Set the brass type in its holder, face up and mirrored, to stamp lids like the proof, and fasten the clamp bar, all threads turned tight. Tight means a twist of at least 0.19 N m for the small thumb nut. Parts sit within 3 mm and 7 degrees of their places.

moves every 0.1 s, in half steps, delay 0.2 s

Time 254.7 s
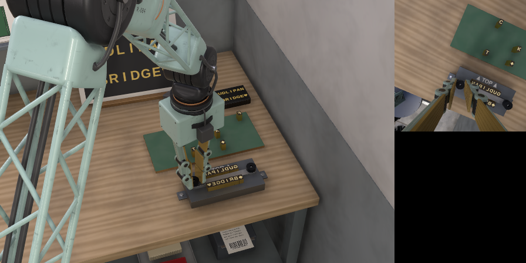C545 R499755468500600500587500549023e469585393

R500500500501580502500
R500500500501580502500
R500498500500580500500
R500498500498580501500
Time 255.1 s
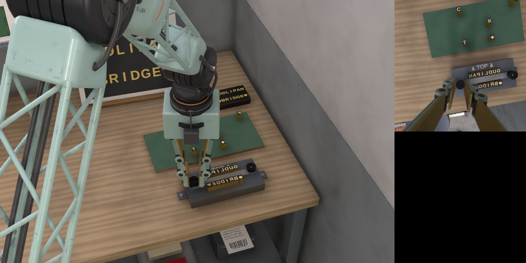C545 R499756468500600501600500491023e469585392

R500498500498580501500
R500498500500578500500
R500498500501578502500
R500498500500580500500
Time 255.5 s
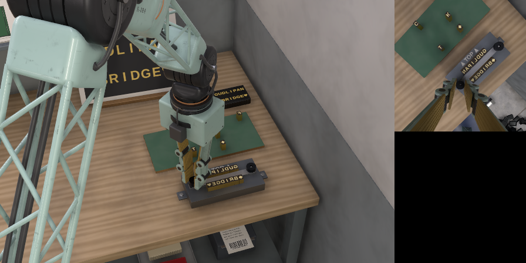C545 R499756468500600500577500436023e469585393

R500498500500580500500
R500498500500580500500
R500498500500580500500
R500498500500580500500
